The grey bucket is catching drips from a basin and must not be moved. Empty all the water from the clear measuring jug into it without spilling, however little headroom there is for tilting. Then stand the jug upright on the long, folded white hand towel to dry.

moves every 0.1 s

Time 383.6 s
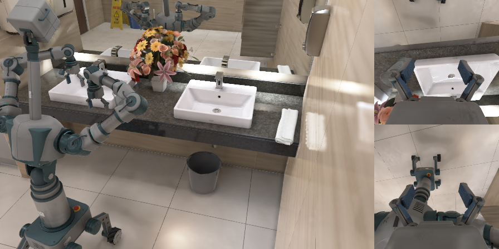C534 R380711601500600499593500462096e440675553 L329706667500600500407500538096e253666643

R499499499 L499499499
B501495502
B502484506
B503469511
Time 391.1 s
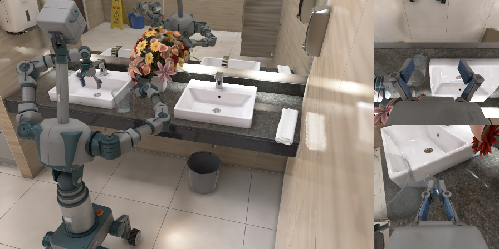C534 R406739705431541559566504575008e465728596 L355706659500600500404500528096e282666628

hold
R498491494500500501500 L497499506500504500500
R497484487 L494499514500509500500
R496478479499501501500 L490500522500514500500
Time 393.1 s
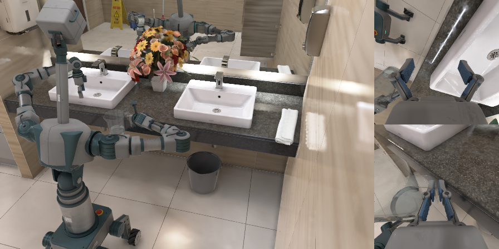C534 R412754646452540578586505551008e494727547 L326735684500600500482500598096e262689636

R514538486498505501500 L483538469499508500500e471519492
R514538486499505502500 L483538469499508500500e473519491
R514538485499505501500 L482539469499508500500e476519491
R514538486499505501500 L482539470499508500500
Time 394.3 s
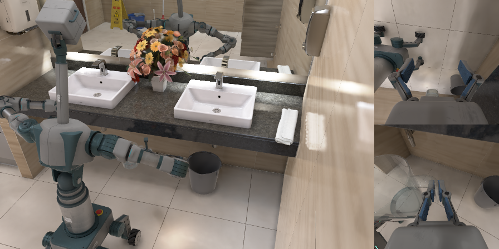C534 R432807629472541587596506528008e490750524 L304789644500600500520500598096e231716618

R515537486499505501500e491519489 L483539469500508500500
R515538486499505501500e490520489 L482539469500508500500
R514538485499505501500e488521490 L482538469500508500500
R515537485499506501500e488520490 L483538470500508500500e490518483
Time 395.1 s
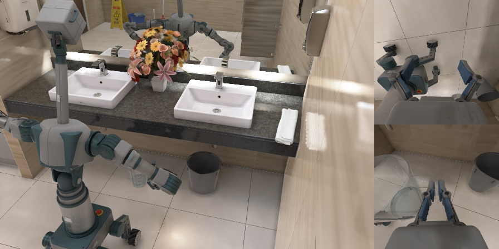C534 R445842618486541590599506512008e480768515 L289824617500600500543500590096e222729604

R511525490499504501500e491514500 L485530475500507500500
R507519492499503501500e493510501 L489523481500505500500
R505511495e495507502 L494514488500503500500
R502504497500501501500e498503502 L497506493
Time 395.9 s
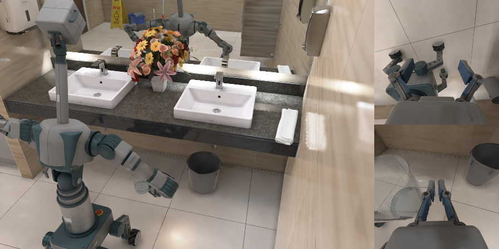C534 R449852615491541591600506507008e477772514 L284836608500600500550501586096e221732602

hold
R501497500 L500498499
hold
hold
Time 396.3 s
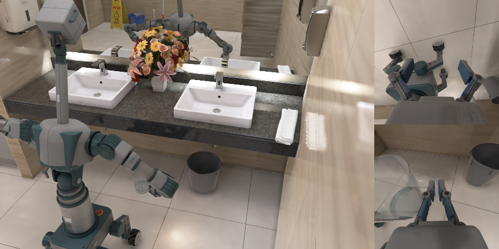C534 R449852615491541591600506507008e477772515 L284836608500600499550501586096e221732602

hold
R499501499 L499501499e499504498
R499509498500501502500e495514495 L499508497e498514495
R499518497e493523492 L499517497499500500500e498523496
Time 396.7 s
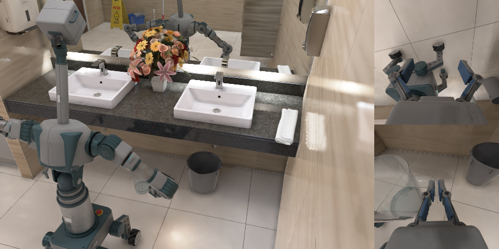C534 R449854615491541591600507507008e476775514 L284837607500600499550501586096e221735601

R499524496499500502500e494527494 L500523498e499527498
R500523499e495526497 L500524499e500527499
R499519500e497523499 L500521500e500524500
R500513501501500501500e499520499 L500516501e499520500
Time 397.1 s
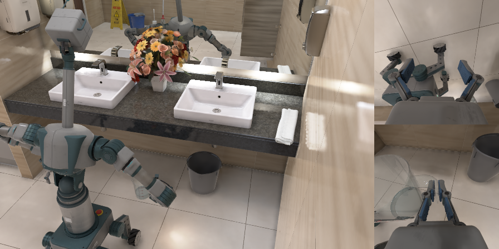C534 R449865614491542590600507507008e474786512 L284848607500600498550502586096e220746600

R500506502501500501500e502516498 L500509502e498515499
R501498502501500500500e502508499 L500502502502500500500
R500495501e501502501
Re500500503 L500498500
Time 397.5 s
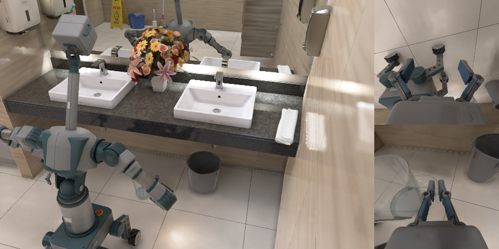C534 R450866615491541591600506507008e474790511 L284850608499600500550500586096e220750600

R498500499500500502500
R500499500
R500498499 B502499500
B508494499
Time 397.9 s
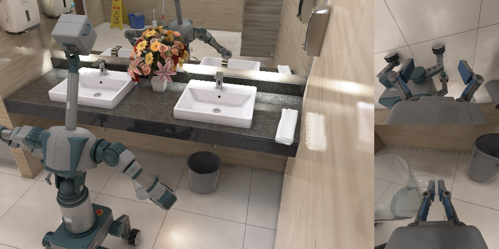C534 R450867615491541591600507507008e474790511 L284851608500600500550500586096e220750600

B518486497
B529479495
B538472494
L502498499500500500500 B544468493
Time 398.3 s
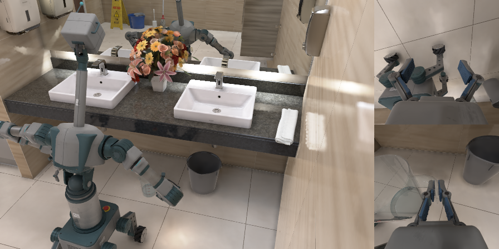C534 R462867623492541591600506505008e486790518 L297851618500600500551500586096e233750611

B548465493
B550465492
B548466492
B544469493
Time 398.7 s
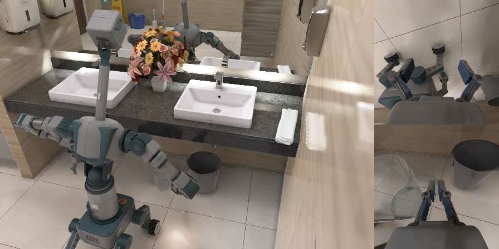C534 R486867636494541591600507503008e507790531 L321851635500600500553500584096e256750629

B538473494
B529480495
B519487497
B508494499
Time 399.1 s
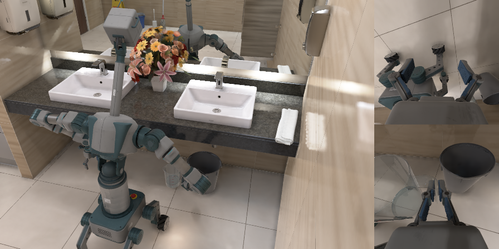C534 R500867644495541591600507502008e519790538 L335850645499600500555500584096e270750640

hold
hold
hold
hold
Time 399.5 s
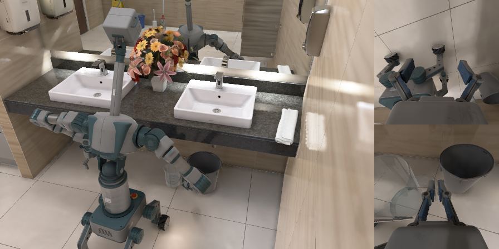C534 R500867644496541591600507502008e520790539 L335851645500600500555500584096e270750640

hold
hold
hold
hold
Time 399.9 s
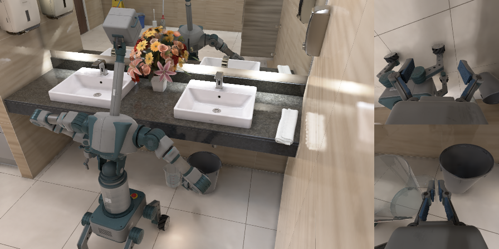C534 R500867644496541591600507502008e520790539 L335851645500600500555500584096e270750640

R507496495499504499500
R515494491498508498500
R521492487498512496500
R528490486497515494500
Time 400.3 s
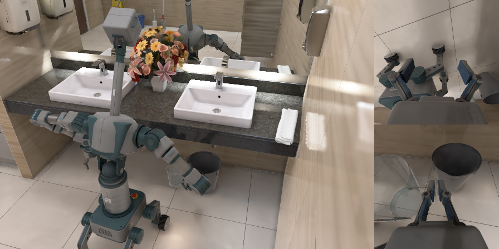C534 R507865641508543590600501490008e519788535 L335851645500600500555500584096e270750640

R530490486497516494500
R531490488497517494500e505493499
R533490490496517494500
R533490493496517494500
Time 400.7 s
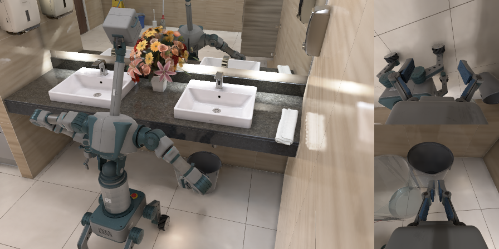C534 R520862635535546581593489466008e521785533 L335851645500600500555500584096e270750640

R534489496497517494500
R534489498497517494500
R535490501497516494500
R536490504497517494500e498511514
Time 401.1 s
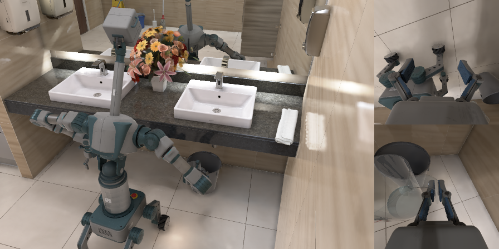C534 R536859634559546566580476445008e520787535 L335851645500600500555500584096e270750640

R536489507497517494500e497514518
R536489509497516494500e496516521
R534488512497515493500e494518525
R529487515495514492500e493519529
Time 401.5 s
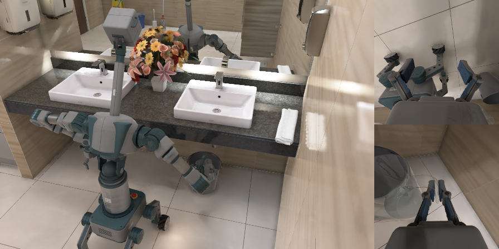C534 R552856638578542546561464429008e518794544 L335851645500600500555500584096e270750640

R517487519493511491500e492519532
R506487521491507491500e492517533
R496487522489503491500e492514531
R490487522489500492500
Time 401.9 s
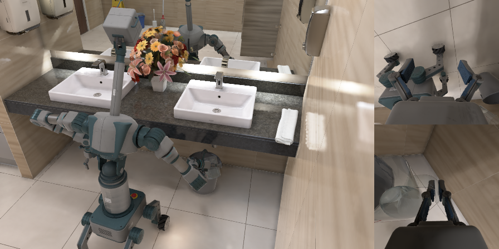C534 R556851647589535530545445430008e515801557 L335851645500600500555500584096e270750640

R487488522489500492500
R487488521489500492500
R487490519490499493500
R489491517491499493500
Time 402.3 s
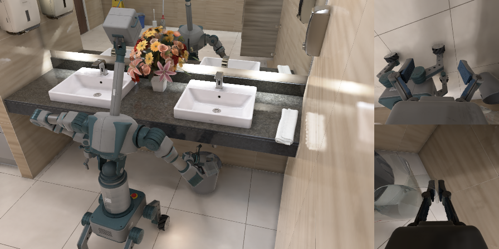C534 R550848656593529524538428442008e511805568 L335851645500600500555500584096e270750640

R491493514492499494500
R493495510493500495500
R495496507494500496500
R495498506494499496500
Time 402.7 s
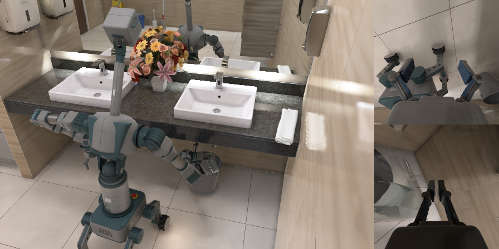C534 R547846661595524521531418452008e508807575 L335851645500600500555500584096e270750640

R495498506494500496500
R495499506494500496500
R495498507494500496500
R495498507494500496500
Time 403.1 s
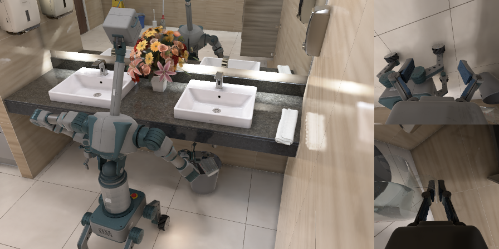C534 R545847664596519519525412461008e506808580 L335851645500600500555500584096e270750640

R495499507494500496500
R495499508493500496500
R494499509493500496500
R494499509493499496500
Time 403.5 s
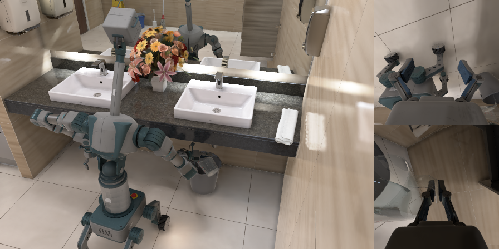C534 R543847668598515516519406470008e502809586 L335851645500600500555500584096e270750640

R493498508493499496500
R493495509493500495500
R493494510493500495500
R493494510493500495500
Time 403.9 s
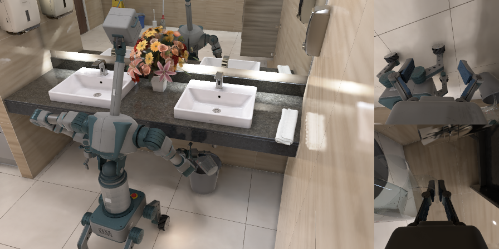C534 R540846672598509515512402482008e499809592 L335851645500600500555500584096e270750640

R493492511492500495500
R492492511492500495500
R492493511492500495500
R492494511492500495500
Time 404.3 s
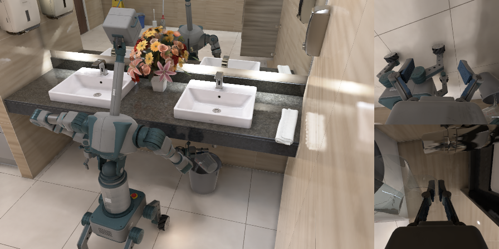C534 R537844677599503514504400494008e496808598 L335851645500600500555500584096e270750640

R492493512492499495500
R492494512491500495500
R493495511492500495500
R494496508495500497500
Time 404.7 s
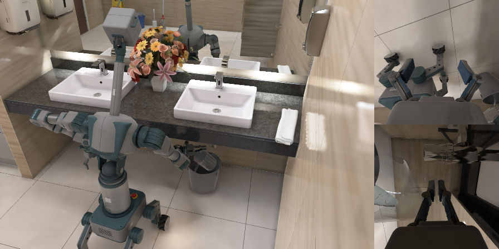C534 R533842683599497514496400507008e491807605 L335851645500600500555500584096e270750640

R497497503497499499500
hold
R501499499500500499500
hold
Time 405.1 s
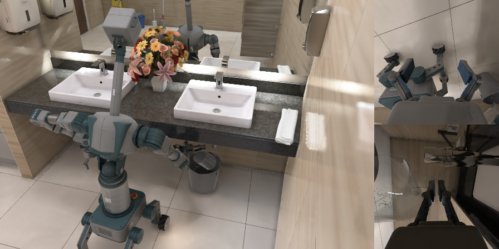C534 R532842684599496515494401510008e491807606 L335851645500600500555500584096e270750640

hold
hold
R500498499
hold
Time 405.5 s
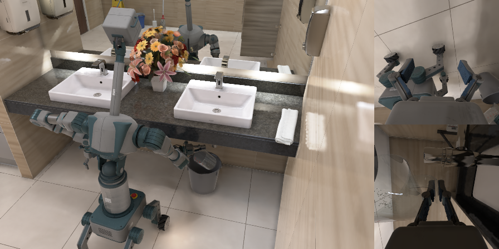C534 R532842684599495515494401510008e491807606 L335851645500600500555500584096e270750640

R500499498
hold
hold
hold
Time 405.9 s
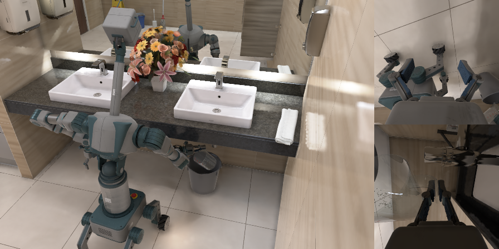C534 R532842684599495515494401510008e491807606 L335851645500600500555500584096e270750640

hold
hold
R503499494503500502500e505499498
R507501488507500505500
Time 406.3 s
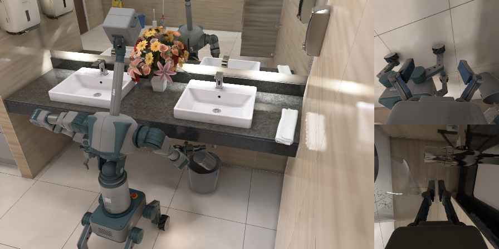C534 R533843683599496515495400508008e492807605 L335851645500600500555500584096e270750640

R512503482511500507500
R514505478514500509500
R514507477515500509500
R514507478515501509500
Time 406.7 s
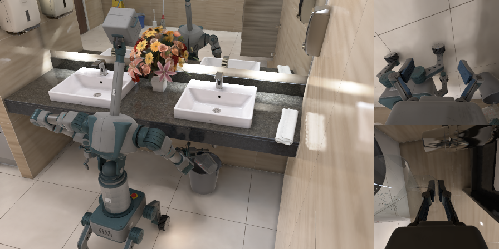C534 R538846674599507515508401488008e498808594 L335851645500600500555500584096e270750640

R514504479515501509500
R513501479515500510500
R512498480515500509500
R512497481515500509500
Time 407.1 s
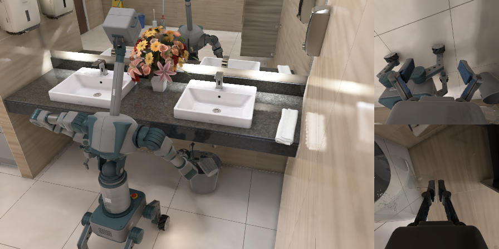C534 R544847665597517518523409465008e504808582 L335851645500600500555500584096e270750640

R512497482515500509500
R511498482515501509500
R512501480515501510500e512493476
R514505478516500510500e513491473
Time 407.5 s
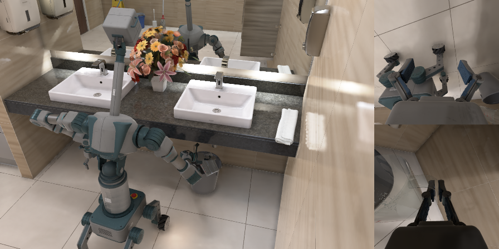C534 R549847657594527523535424445008e510806570 L335851645500600500555500584096e270750640

R515507476516500509500
R515508475515500509500
R516507473515501509500
R516504470515502509500
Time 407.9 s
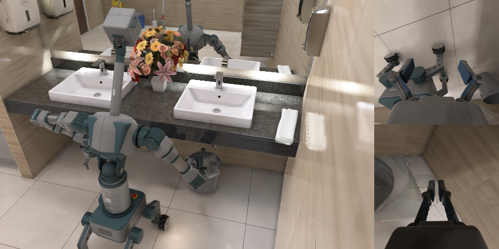C534 R556851647589534530544445429008e515801557 L335851645500600500555500584096e270750640

R516497465515505508500
R515490460514509506500
R514482457511513503500e508483474
R512476455509516501500e508482477
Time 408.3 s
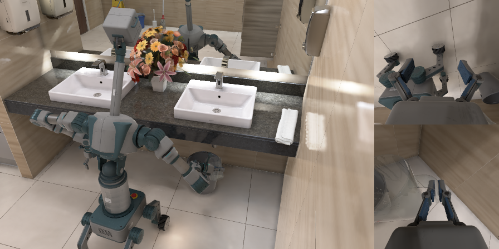C534 R562848630589536526539465415008e519793543 L335851645500600500555500584096e270750640

R511473454508517500500e506482478
R511472454508517499500e505482479
R511472454508518499500
R510472454508518500500
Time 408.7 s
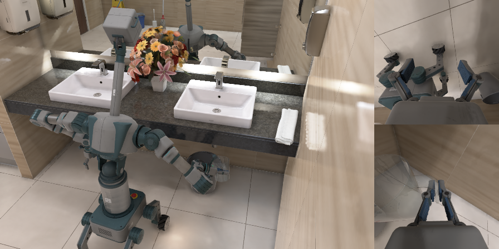C534 R567836610593535508517477404008e522784533 L335851645500600500555500584096e270750640

R510472453508518500500
R510471452508518499500e502476479
R510472452508518499500
R510472453508518500500
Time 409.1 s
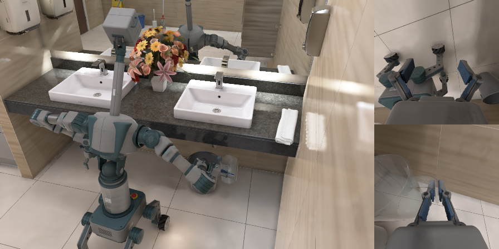C534 R571825590593536489492490401008e522773523 L335851645500600500555500584096e270750640

R510472452507518500500
R509472452507517499500
R508474455507516499500e479498476
R507477461506515499500e482500481
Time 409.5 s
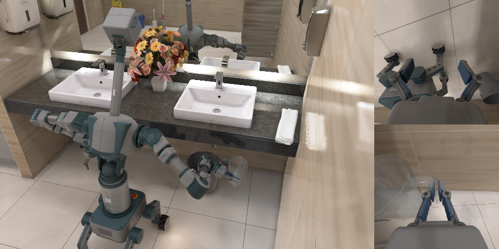C534 R575814571588539472469501405008e514769510 L335851645500600500555500584096e270750640

R505483470504511499500e486502488
R503488479503507499500e490502493
R501493489502504500500
R500497496
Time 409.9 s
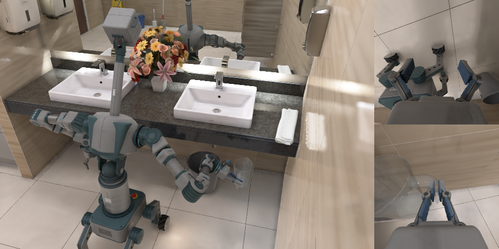C534 R577809562584541464458506409008e509769506 L335851645500600500555500584096e270750640

hold
hold
hold
hold
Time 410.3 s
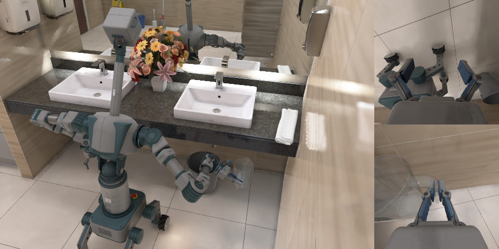C534 R577809562584541464458505409008e509769506 L335851645500600500555500584096e270750640

R499498500501500499500
hold
hold
hold
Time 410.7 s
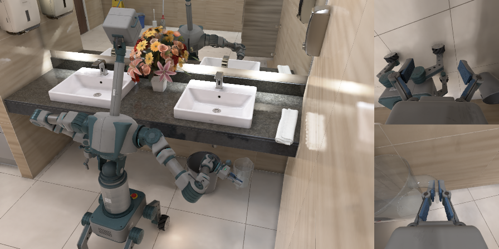C534 R577809562584541464458506409008e509770506 L335851645500600500555500584096e270750640

hold
hold
R504486498
R509473496
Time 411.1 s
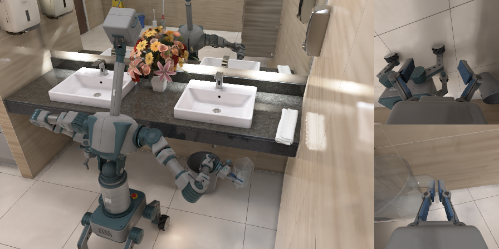C534 R578807562584541464458506409008e509769506 L335851645500600500555500584096e270750640

R513462495501499500500e500490495
R517453495e502488495
R519449495500499499500e504490498
R519449494500499499500e505491500
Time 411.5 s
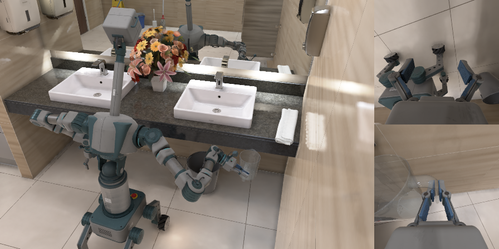C534 R585788560584542466460506409008e509765504 L335851645500600500555500584096e270750640

R518449494500498499500
R518449494
R518449494500499498500e511491506
R518449494500499498500
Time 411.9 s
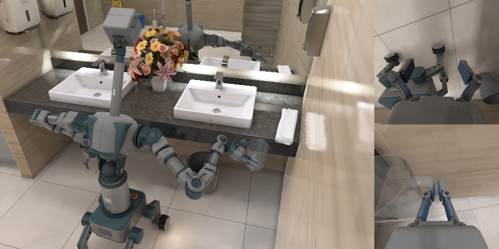C534 R594767557585542468462506408008e512762505 L335851645500600500555500584096e270750640

R518449494
R518449494501499499500
R518449494501498499500e516486511
R518449494
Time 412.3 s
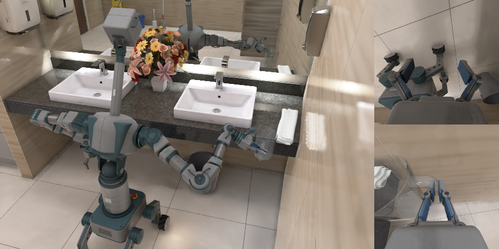C534 R602745555586542470464506407008e518757509 L335851645500600500555500584096e270750640

R519450497500499499500
R522452503500498499500
R527460514500498498500
R530470525500497498500
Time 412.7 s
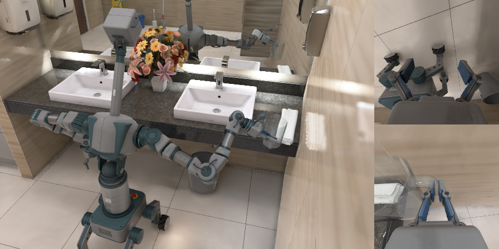C534 R613726557586542473467506406008e528750519 L335851645500600500555500584096e270750640

R531483535500497498500
R530493540500497498500e519477529
R530498543500497499500
R529499543500496499500
